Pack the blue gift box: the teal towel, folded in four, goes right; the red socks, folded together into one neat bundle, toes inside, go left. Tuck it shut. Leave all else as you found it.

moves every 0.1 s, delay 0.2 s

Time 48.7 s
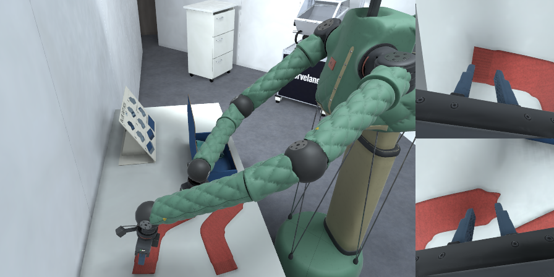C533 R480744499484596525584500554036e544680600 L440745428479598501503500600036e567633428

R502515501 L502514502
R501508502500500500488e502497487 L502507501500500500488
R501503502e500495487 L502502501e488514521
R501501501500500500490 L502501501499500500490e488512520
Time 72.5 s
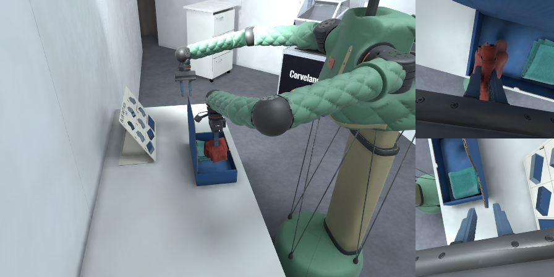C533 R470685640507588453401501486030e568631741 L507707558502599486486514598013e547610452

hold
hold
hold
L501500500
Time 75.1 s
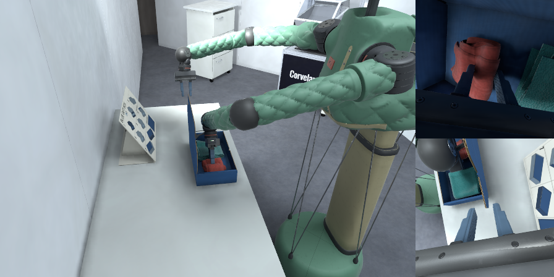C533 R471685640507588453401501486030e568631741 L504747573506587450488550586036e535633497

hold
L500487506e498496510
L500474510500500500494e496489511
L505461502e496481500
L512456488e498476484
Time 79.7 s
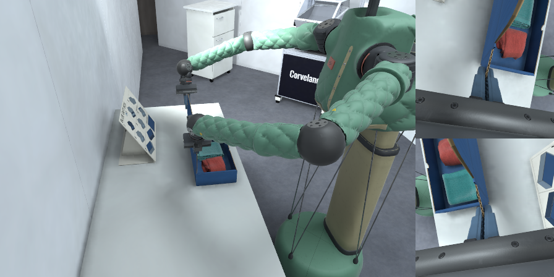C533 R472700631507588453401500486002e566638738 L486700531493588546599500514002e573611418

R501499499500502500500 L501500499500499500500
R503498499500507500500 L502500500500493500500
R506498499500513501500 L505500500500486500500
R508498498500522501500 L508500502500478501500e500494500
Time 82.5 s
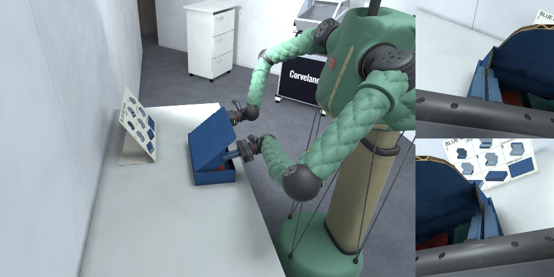C533 R506720626402518492494510599002e598669743 L517719545404519481479491597002e572663439

R502500499
L502500499500499501500
L501499499500499500500
hold
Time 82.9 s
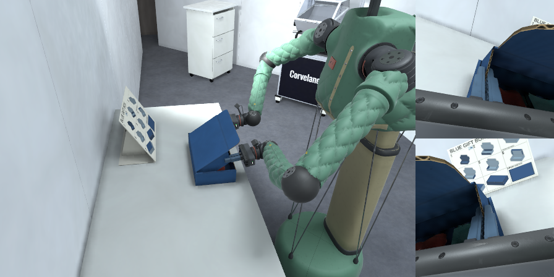C533 R507722626401514492493510599002e599670743 L518721545403514481480490598002e573665440

hold
L501500499
R501497498
hold
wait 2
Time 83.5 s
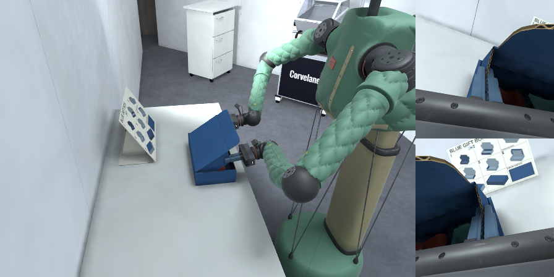C533 R506721626401514492494510599002e599671742 L518721545403514481480490597002e573665440

R501498499500500500520
hold
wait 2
R506498500
R516496502
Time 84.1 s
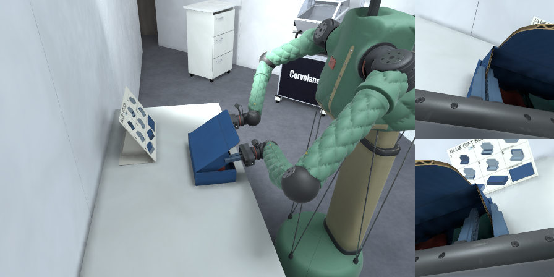C533 R506721626401514492494510599023e599671742 L518721545403514481480491597002e572665440

R524495505e506493507
R527495505
R521490511501497498500
R511479522504491493500
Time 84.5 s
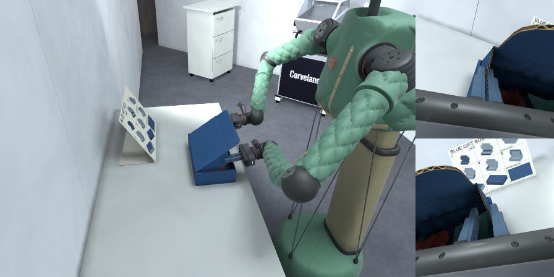C533 R513720628401514492494510599022e602668745 L518721545403514481480491597002e572665440

R498470529507485488500
R491468523510479484500
R489469515511476482500
R489474504509480484500
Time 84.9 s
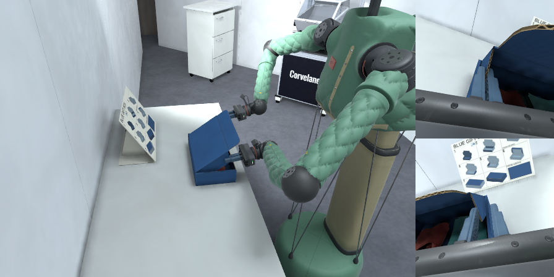C533 R516712637406528478479505598022e607643759 L518721545403514481480491597002e573665440

R488480496507484487500
R488485492506486489500
R488485492506487490500
R489487491506487490540
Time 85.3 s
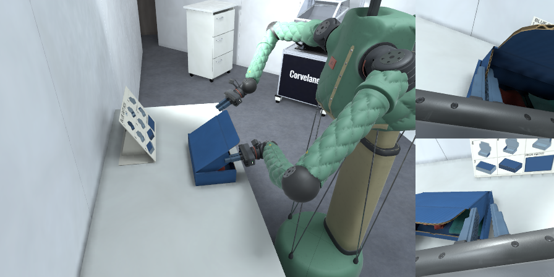C533 R511702639424551460453500588022e608626763 L518721545403514481479491597002e573665440

R488490488506487490540
R489492484506487489540
R489493483506487489540
R489494483506486489540e466495486
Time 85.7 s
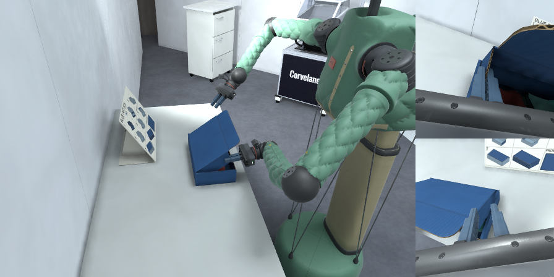C533 R505698634441564451437501578043e600623761 L518721545403514481479491597002e573665440

R489498478507484487538e458495482
R488500473509481485500e450504474
R488503470510480484500
R489508465510477481500
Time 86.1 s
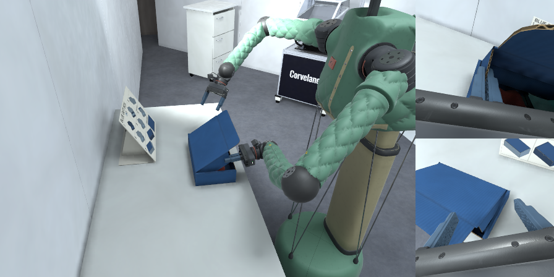C533 R499696626465578448422507563106e585621754 L518721545403514481479491597002e573665440

R489511462511474479500
R490512461512474479500
R491512462512474480500
R491512464512474480500
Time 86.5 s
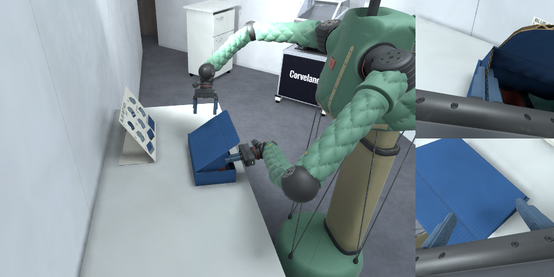C533 R493701612506589456409524535106e558626734 L518721545403514481479491597002e572665440

R491512467512475481500
R490512468512475481500e448510416
R491515471512476481500e454511412
R491519473511477482500e462515409
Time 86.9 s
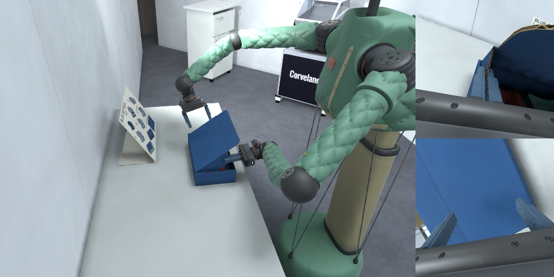C533 R488707597546587481412547506106e534630702 L518721545403514481480491597002e572665440

R490526474508483487500
R490534474504492495500
R498536483502498501500
R508528495500500504500
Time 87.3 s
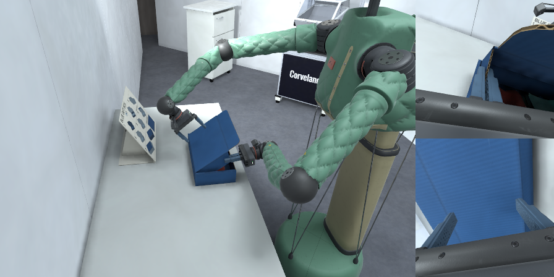C533 R483716585567574508427567489106e523637672 L518721545403514481480491597002e572665441

R514519503e502510498
R514511504500501501500
R510505502501500499500
R505501500500500498500
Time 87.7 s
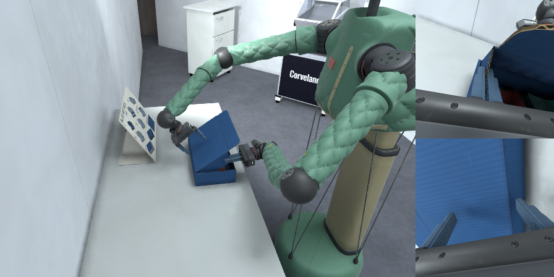C533 R486728582564576509425565489106e524641672 L518721545403514481479491597002e572665440

hold
hold
hold
L500499500500500500520
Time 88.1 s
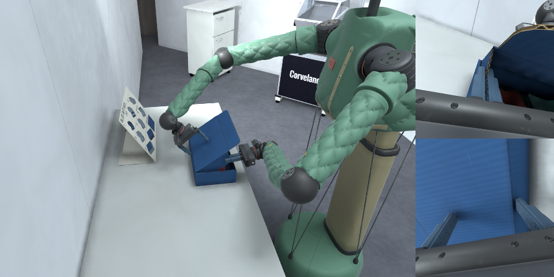C533 R488728582566575509426566489106e524642672 L518721545403514481479491597002e572665440

hold
hold
R502499501
L504498501
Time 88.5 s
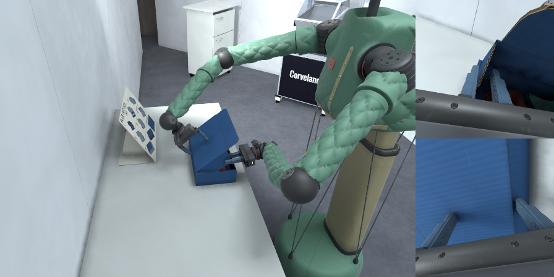C533 R488728582566575509426566489106e524642672 L518721545403514481480491597022e572665440

L513497501
L522496502
L527495503e511513497
R502499500500500502500 L529496503500500499500e521521494
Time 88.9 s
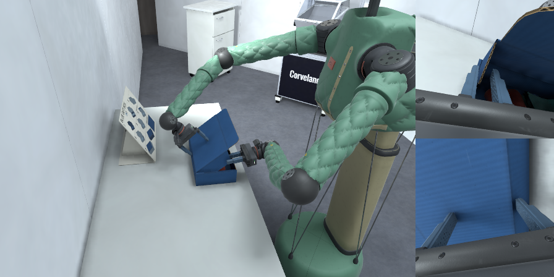C533 R488728582566575509426567489106e524642672 L522721546403514481480490597022e574667440

R504501500499500508500 L536498502500500496500e533529490
R505504500498500514495 L542499503501501492478
R505507501498500517500 L545501508502502483500
R503508501497500518500 L542502515503503474500e507506498
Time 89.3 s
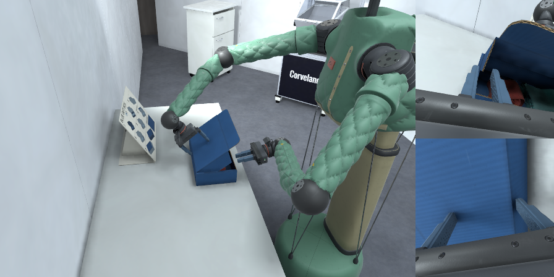C533 R489729582561579508422562489106e525641674 L534720547404519481479491597022e582674437

R503509501497500520500 L530501527503503471500e494505510
R503509501497500521500 L517500537503503470500e485507522
R503509501497500520500 L504499542503503470500e480506528
R503509501497500519500 L496498543503503470500e478505531
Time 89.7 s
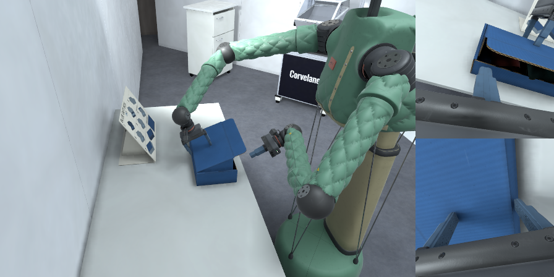C533 R490732583535594505407535487101e528638685 L550721557419557487481495598000e584680440

R502507501498500515500 L492497543503503470500e478504533
R502504500498500511500 L493499541503503470500e480505534
R502502500 L493505540503503471500e483506534
L492512538503503473500e487509534
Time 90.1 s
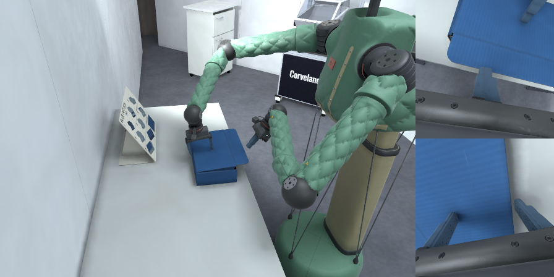C533 R490735583514599502402514487101e530636691 L547721575451587493484499599000e575683455

L490521531502502484500e492510528
L489529522e498510520
L494531511e503509510
L499529502e507509502
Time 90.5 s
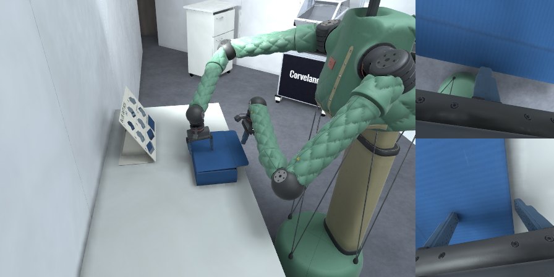C533 R491736583513599501402513487101e530636691 L542730589475597496486501599000e572688467

R502499499 L501529498e508509499
L501529498e508508499
R500499499500500501500 L499529498e507507500
L498528497500500499500e506507501
